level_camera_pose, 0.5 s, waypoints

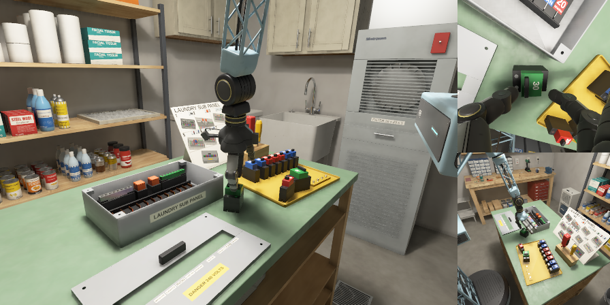R 28 320 743, 4 99 15, 23 -16 96, 51, tips 0 -39 176, 30 125 157, 0 36 178, -30 124 157. Camera 424, 0 31 95, 100 -1 0
R507580436504599515523484596051t500500500i500500500m500500500r500500500

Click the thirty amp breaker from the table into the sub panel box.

R507586435504599515523484596051i500499501
